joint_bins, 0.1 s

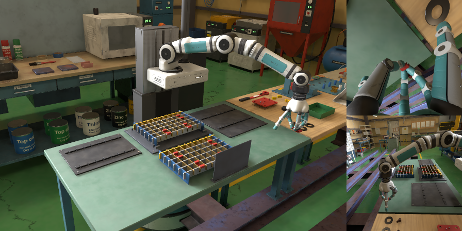R joints -22 68 43 -2 65 31, 760 269 53, 7 -1 -100, 99 -16 7, 9, tips 0 -12 147, 99 -32 140, 8 10 146, -7 11 146, -97 -32 141. Torso joints 721. Base. Camera 1468 -1028 703, -73 55 -41, 59 81 3

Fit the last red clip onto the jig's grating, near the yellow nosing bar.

128 128 128 128 128 128 0 128 128 128 128 128 128 128 128 128 128 128 128 128 128 128 128 128 128 128
